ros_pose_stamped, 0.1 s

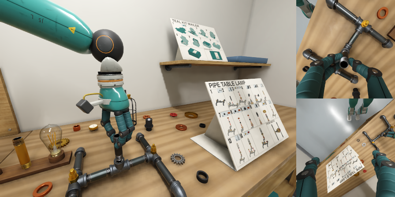R 461 -212 480, 0 0 -100, 0 100 0, 126, tips 0 -75 146, 12 74 147, -12 74 147. L 439 174 122, 0 -3 -100, 34 94 -2, 10, tips 0 13 145, 12 -15 147, -12 -12 146. Base. Head 14 15. Camera 199 23 309, 94 24 -25, 25 -97 0
right_pose: {position: {x: 0.4611, y: -0.2120, z: 0.4795}, orientation: {x: 0.001, y: 1.000, z: 0.000, w: 0.001}}
right_gripper: {position: 0.1261}
right_thumb: {thumb_x: 0.0000, thumb_y: -0.0749, thumb_z: 0.1456}
right_index: {index_x: 0.0115, index_y: 0.0736, index_z: 0.1467}
right_middle: {middle_x: -0.0115, middle_y: 0.0736, middle_z: 0.1467}
left_pose: {position: {x: 0.4389, y: 0.1739, z: 0.1218}, orientation: {x: 0.174, y: 0.985, z: -0.013, w: 0.001}}
left_gripper: {position: 0.0096}
left_thumb: {thumb_x: 0.0000, thumb_y: 0.0133, thumb_z: 0.1450}
left_index: {index_x: 0.0115, index_y: -0.0146, index_z: 0.1468}
left_middle: {middle_x: -0.0115, middle_y: -0.0122, middle_z: 0.1460}
base: {forward: 0.0000, left: 0.0000, turn_left: 0.000}
head: {pan: 0.250, tilt: 0.254}

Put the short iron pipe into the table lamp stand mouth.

right_pose: {position: {x: 0.4610, y: -0.2120, z: 0.4796}, orientation: {x: 0.001, y: 1.000, z: 0.000, w: 0.002}}
left_pose: {position: {x: 0.4389, y: 0.1739, z: 0.1173}, orientation: {x: 0.175, y: 0.985, z: -0.013, w: 0.001}}
left_gripper: {position: 0.0000}
left_thumb: {thumb_x: 0.0000, thumb_y: -0.0114, thumb_z: 0.1321}
left_index: {index_x: 0.0115, index_y: 0.0083, index_z: 0.1368}
left_middle: {middle_x: -0.0115, middle_y: 0.0063, middle_z: 0.1373}
base: {forward: -0.0001, left: 0.0001, turn_left: 0.000}
